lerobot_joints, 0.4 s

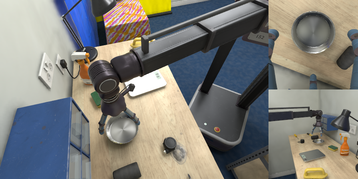R joints 30 206 206 0 -90 -77, 787 -427 142, 0 0 -100, 69 73 0, 142, tips 0 -82 147, 71 41 147, -71 41 147. Torso joints 768. Camera 958 -187 693, -47 -38 -80, -54 84 -8
{"j1.pos": 30.1, "j2.pos": 205.6, "j3.pos": 205.6, "j4.pos": -0.1, "j5.pos": -89.9, "j6.pos": -76.7, "grip.pos": 100, "thumb_x.pos": 0.0, "thumb_y.pos": -81.8, "thumb_z.pos": 146.7, "index_x.pos": 70.7, "index_y.pos": 40.8, "index_z.pos": 146.7, "middle_x.pos": -70.7, "middle_y.pos": 40.8, "middle_z.pos": 146.7, "t1.pos": 767.7}

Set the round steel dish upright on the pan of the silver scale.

{"j1.pos": 30.1, "j2.pos": 205.6, "j3.pos": 205.6, "j4.pos": 0.0, "j5.pos": -89.8, "j6.pos": -76.7, "grip.pos": 100, "thumb_x.pos": 0.0, "thumb_y.pos": -81.8, "thumb_z.pos": 146.7, "index_x.pos": 70.7, "index_y.pos": 40.8, "index_z.pos": 146.8, "middle_x.pos": -70.7, "middle_y.pos": 40.8, "middle_z.pos": 146.8, "t1.pos": 721.1}
